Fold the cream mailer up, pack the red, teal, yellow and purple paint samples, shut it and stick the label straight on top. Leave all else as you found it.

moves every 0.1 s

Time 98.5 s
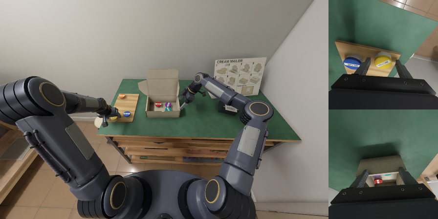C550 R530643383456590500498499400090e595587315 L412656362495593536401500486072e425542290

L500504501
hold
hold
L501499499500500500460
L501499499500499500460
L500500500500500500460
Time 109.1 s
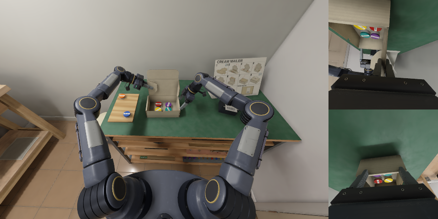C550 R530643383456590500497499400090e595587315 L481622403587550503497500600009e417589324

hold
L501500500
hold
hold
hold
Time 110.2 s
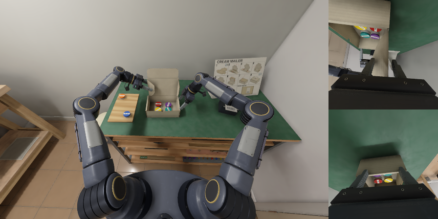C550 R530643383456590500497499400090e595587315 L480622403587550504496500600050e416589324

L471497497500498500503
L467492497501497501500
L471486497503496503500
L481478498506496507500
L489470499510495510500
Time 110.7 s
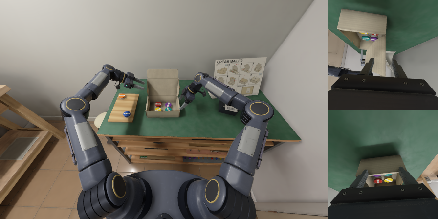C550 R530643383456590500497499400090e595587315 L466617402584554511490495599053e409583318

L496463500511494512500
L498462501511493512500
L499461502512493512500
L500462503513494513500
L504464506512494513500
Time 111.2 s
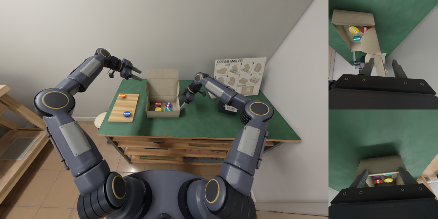C550 R530643383456590500497499400090e595587315 L464597403568566533483471594053e411564307

L508465510512493513500
L511468514512493513500
L514471518512493513500
L519473519513493513500
L521478517512494512504
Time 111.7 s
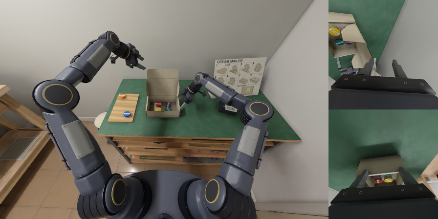C550 R530643383456590500497499400090e595587315 L471581411546570555481447583053e423554305

L526483513512493512500
L532490509512493513500
L537496505513493513500
L540501503512494513500
L543503501512494513500
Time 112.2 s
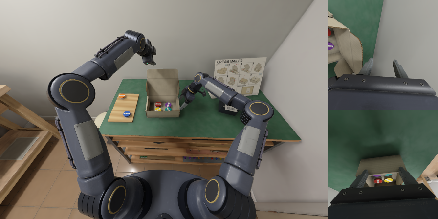C550 R530643383456590500497499400090e595587315 L488576416523563574487426566057e439548303

L542504501512493512500
L540503501512493512500e542498500
L538503501511494512500
L530502500509495509500
L520501500506497506500
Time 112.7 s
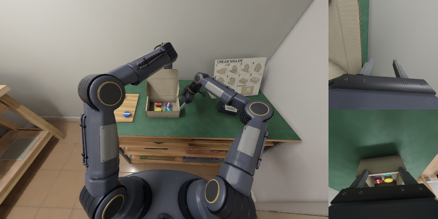C550 R530643383456590500497499400090e594587315 L508579417502550587498413550057e460547303

L509499500504498503500
L502500500
hold
L499500499
hold
L499503499
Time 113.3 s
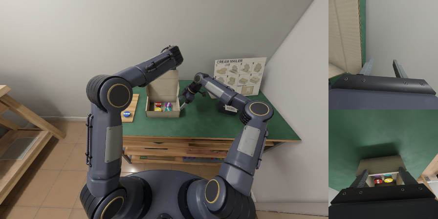C550 R530643383456590500497499400090e594587315 L511579417499546589500411546057e464547302

L499509499
L499510492
L499508480
L500507470
L499510466
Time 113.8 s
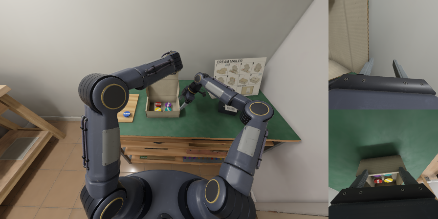C550 R530643383456590500497499400090e594587315 L511582410500546589500411546055e463543297

L499515466498500500500
L499521467
L499527469497500500500
L499531472495500500500
L499534475493500500500
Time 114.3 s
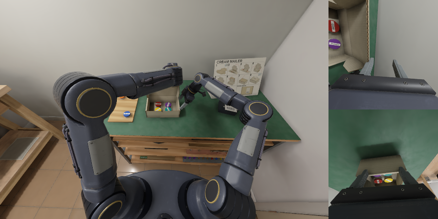C550 R530643383456590500497499400090e594587316 L511591393500550587500413550056e460537288

L499530477492500500500
L499533478489500500500
L499539483487500501500
L499539486487500501500
L499538486487500500500
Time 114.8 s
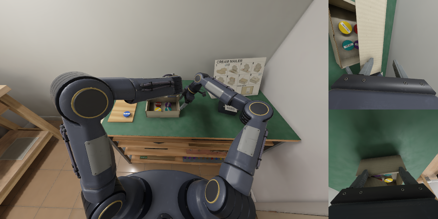C550 R530643383456590500497499400090e594587315 L511607382500564576500424564056e459537289

L499537488487500500500
L499537491487500500500
L499537495485499500500
L499536499483499500500
L499535501482500500500
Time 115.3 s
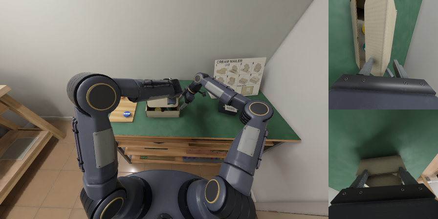C550 R530643383456590500497499400090e594587315 L511625378499582557499443582057e459543297

L499531502481500500500
L499525502483500499500
L499519501487500499518
L499514494488500500500
L499510486486500500500
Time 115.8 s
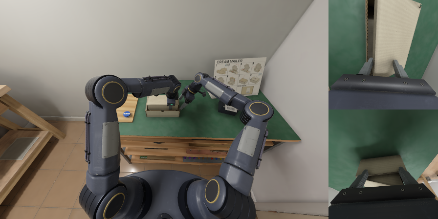C550 R530643383456590501496499400090e594587315 L511637376500595530499470595062e458552308

L500509486486500500500
L500509492487500500500
L500511497490500499500
L500512499494500499500
L500512500
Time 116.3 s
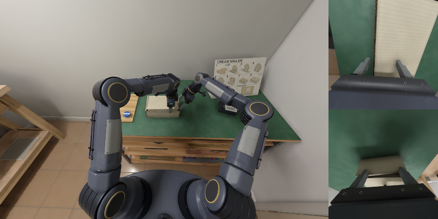C550 R530643383456590500497499400090e595587315 L511642372500599511499489599075e459557314

L500511500
L500507500
hold
hold
R501500498 L499495500
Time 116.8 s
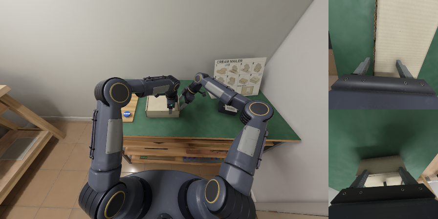C550 R530643383456590500497499400090e594587315 L511644373500599512499488599075e459558315

R502490498502499497460 L499485501498501500460
R509479496504501496460e504486492 L494474506498501498460
R517472493506503494460e510479484 L489469511498500496460
R530476490509506491500e517472474 L480470521498500494500
R540481489511509489500e520468466 L474472531497501492500
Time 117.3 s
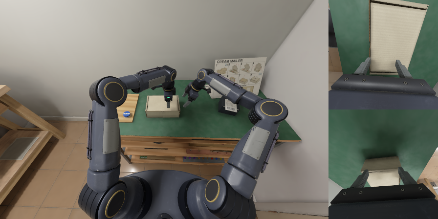C550 R537634380465593510493508401079e598578307 L507632378505600508500492600065e454557314

R545485487512510488460e519468461 L471474536496501490460
R546485486512510488462 L471475536496500490468
R546486486512510487500 L474477532496500491500
R546486486512510487504 L479481526497500492500
R545488486512510487500 L485487518499500495500
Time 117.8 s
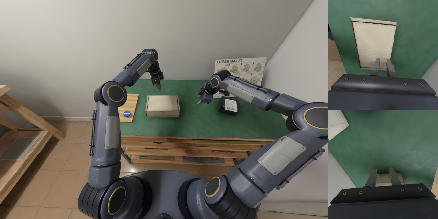C550 R561626373490593535479532408028e605560285 L493619395521598501500499600018e451569322

R546491486512510488500e499476463 L491492510500500497500
R546495486512509488500e497480466 L496496504
R547498487512509487500e493480470 L498499501
R548500486512510487500e489481473 L499499499500500500500
R547500486512510488500e488484477
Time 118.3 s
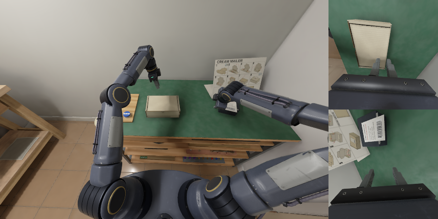C550 R586624367519582554474557422054e602548267 L491617399524597500500500600018e453573325

R548501485512510487500e489487482
R545501486512510487500e493492489
R539508489511509488500e502501499 L499500499
R531515494510508490500
R518519499507506493500
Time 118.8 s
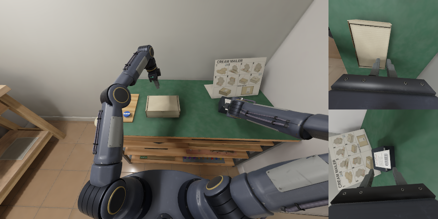C550 R607627361543565563477575438054e600546262 L491617399524597500500500600018e453573325

R507518502505504495500
R501511501503502497500
hold
hold
R499499499
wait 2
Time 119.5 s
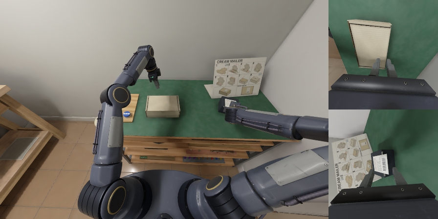C550 R611634361550558564478580444054e605550267 L491617399524597500500500600018e453573325

hold
L499500498
hold
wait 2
R501501502
R504504505
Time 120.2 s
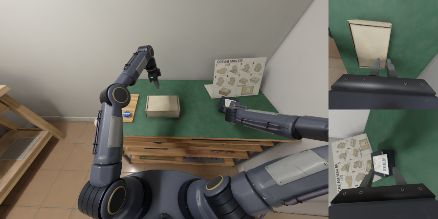C550 R611634362550558564478580444054e605551267 L491618399524597500500500600018e452573325

R507509509
R509512512
R510511512
R508509511
R506506508
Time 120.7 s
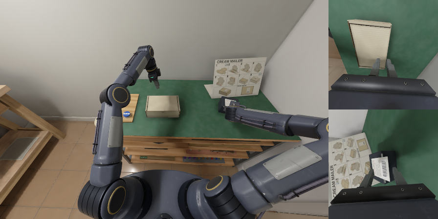C550 R616640368549558564478580444054e609557272 L491618399524597500500500600018e452573324

R504504505
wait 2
R499499499
R499499499500500500460
R499499499500500500460
R499499499500500500460
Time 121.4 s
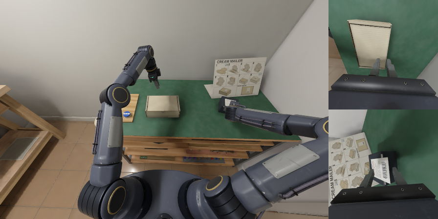C550 R617641369549558564478580444047e610558274 L491618399524597500500500600018e452573324

R499499499500500500460
R500499499500500500467
hold
R500500501
hold
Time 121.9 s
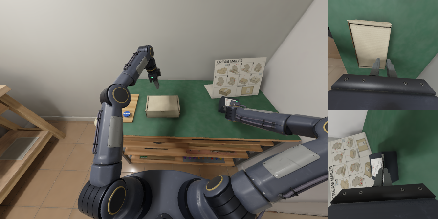C550 R617640370550558565479580444002e610558274 L491618399524597500500500600018e452573325

R498501497
R497499496
R495494493
R493488491499500501500
R493481490500500500500
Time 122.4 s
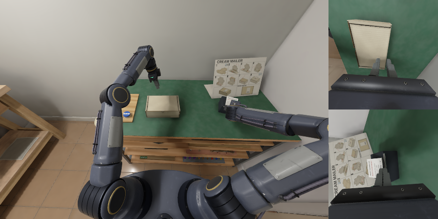C550 R616637368550558565479580445000e608555271 L491618399524597500500500600018e452573324

R495475493501499500500
R496470495503498500500
R497466496504497500500
R494465497505497499500e487484480
R488470497505497499500
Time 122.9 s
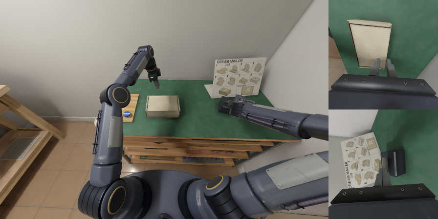C550 R614624366548554569481583448000e601546262 L491618399524597500500500600018e452573325

R479479499505496499500
R468488501505496499500
R459496503505497499500
R453502503505497499500
R449505503505496499500
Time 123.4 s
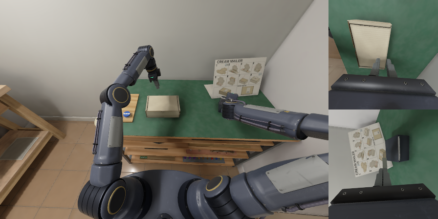C550 R599616366544547576485588454000e599545263 L491618399524597500500500600018e453573325

R448505503505496499500
R450505503505497499500e506519537
R450505504505497499500
R449506504505496500500
R448505503505496499500
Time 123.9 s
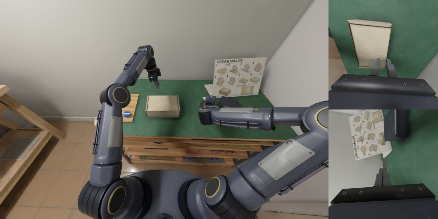C550 R569620369539538584490592462000e600553283 L491618399524597500500500600018e452573324

R449505503505496499500
R449505503505496499500e479522545
R450506503505497499500e475523544
R449505503505497499500e469522542
R449505504505496499500
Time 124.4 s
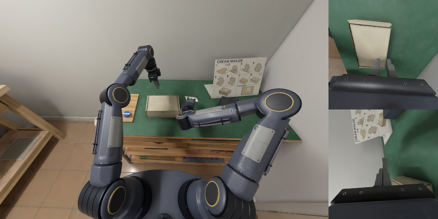C550 R543623371534530589493595470000e587564305 L491618399524597500500500600018e453572324

R450505504505496499500
R450506503505496499500
R450505503505497499500e453509521
R451505503505497499500e448502513
R452504502505497499500e449502509
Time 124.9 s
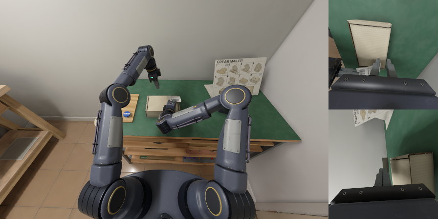C550 R516626373529521593497598479000e564570318 L491618398524597500500500600018e453572324

R461504502504497500500e460502505
R472503501e469498500
R486501500501498500500e482496498
Re492497498
R500499499
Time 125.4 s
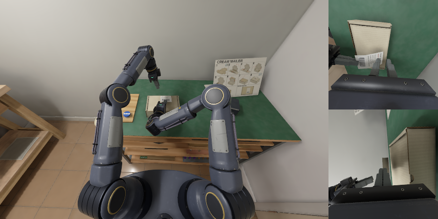C550 R503628374526517595498599483000e550569319 L491618399524597500500500600018e453572324

hold
hold
R500500499
L501500498
R500503499498500500500 L507507496
R500507499494500500500 L514516492501500500500
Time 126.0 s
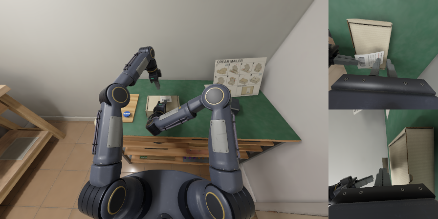C550 R503629374526519595498598480000e550569319 L493620398524597500500500600018e452572324

R499512500490500500500 L521525489
R499515500487500500500 L524529488502500500500
R500516499488500500500 L524530489
R500514499490500500500 L520528491
R500511499492500500500 L512525494501500500500
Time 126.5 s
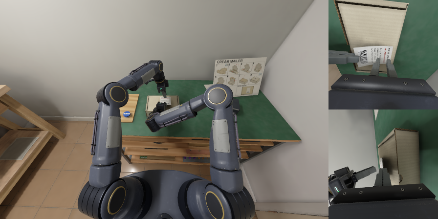C550 R503637375526538589498592461000e552570319 L504635393524597502500498600018e452570323

R500508499495500500500 L505522496
R500504499498500500500 L501518498
R500501499499500500518 L501514499
L500507499
L500505499
